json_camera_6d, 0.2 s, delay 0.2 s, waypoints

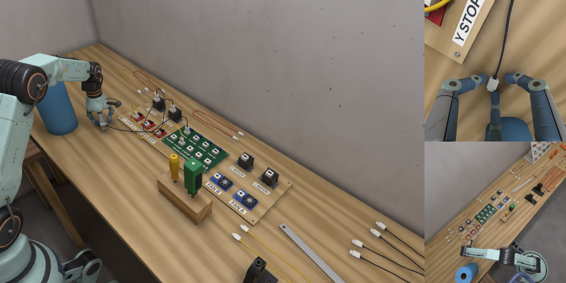R -469 -78 1226, -4 72 69, -62 52 -58, 36, tips 0 -26 147, 23 14 146, -22 13 147. Base. Camera 1679, 4 -73 -69
{"arm": {"position": [-0.469, -0.078, 1.226], "rotation": [0.782, 0.452, -0.429, -0.622, 0.522, -0.584], "gripper": 0.036, "thumb": [0.000, -0.026, 0.147], "index": [0.023, 0.014, 0.146], "middle": [-0.022, 0.013, 0.147]}, "base": [0.000, 0.000, 0.000]}

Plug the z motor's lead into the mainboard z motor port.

{"arm": {"position": [-0.469, -0.083, 1.221], "rotation": [0.757, 0.474, -0.450, -0.652, 0.500, -0.570], "gripper": 0.031, "thumb": [0.000, -0.021, 0.145], "index": [0.018, 0.010, 0.144], "middle": [-0.016, 0.009, 0.144]}, "base": [0.000, 0.000, 0.000]}
